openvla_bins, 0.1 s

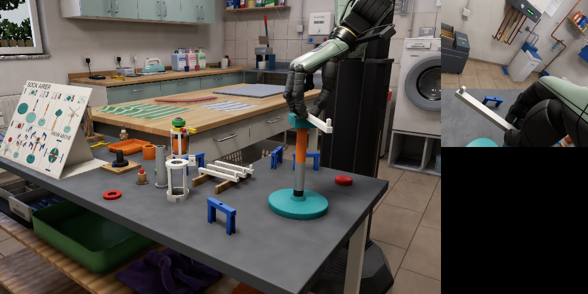R 199 -81 796, -6 97 25, -99 -3 -15, 8, tips 19 42 148, 30 69 150, 8 69 149, -14 52 67. Base. Camera 402, 0 -96 -28

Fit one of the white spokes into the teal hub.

128 128 128 128 128 128 19 128 128 128 128 128 128 128 128 128 128 128 128 128 128 128
